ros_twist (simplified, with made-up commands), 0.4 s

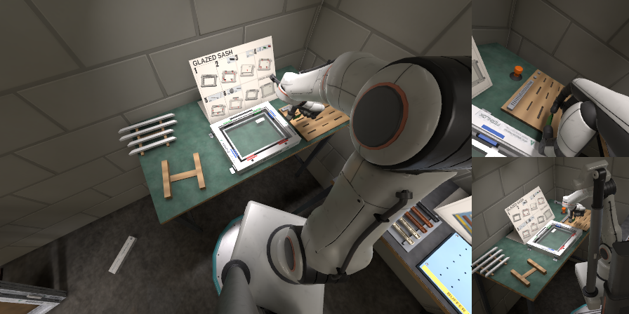R 627 82 88, 11 2 -99, 73 -68 7, 18, tips 24 40 155, 24 94 156, 9 64 89, -14 60 80, -31 59 72. Base. Camera 3 178 698, 46 15 -87, 32 -95 0

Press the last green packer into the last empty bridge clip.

twist: {linear: {x: -0.101, y: 0.253, z: -0.001}, angular: {x: 0.12, y: -0.09, z: 0.02}}
gripper: {position: 0.003}
thumb: {thumb_x: 0.000, thumb_y: 0.000, thumb_z: 0.000}
index: {index_x: 0.000, index_y: 0.000, index_z: 0.000}
middle: {middle_x: 0.000, middle_y: 0.000, middle_z: 0.000}
ring: {ring_x: 0.000, ring_y: 0.000, ring_z: 0.000}
little: {little_x: 0.000, little_y: 0.000, little_z: 0.000}
cmd_vel: {linear: {x: 0.000, y: 0.000}, angular: {z: 0.000}}
